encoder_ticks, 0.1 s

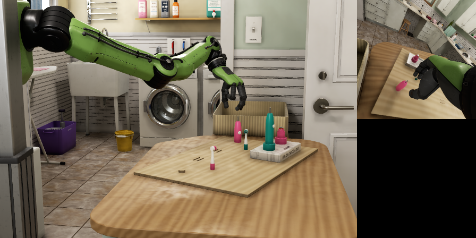R joints 41 53 55 -111 90, 402 -679 1001, 0 1 -100, -67 -75 0, 40, tips 15 20 124, 24 75 125, 7 75 126, -10 40 66. Torso joints 728. Base. Camera -1344 -612 1292, 98 7 -19, 7 -100 -1
2519,2654,2673,783,3071,40,15,20,124,24,75,125,7,75,126,-10,40,66,728,0,0,2048

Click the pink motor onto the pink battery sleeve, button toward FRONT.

2514,2651,2650,792,3105,40,15,20,125,24,75,125,7,75,125,-10,40,65,728,0,0,2048
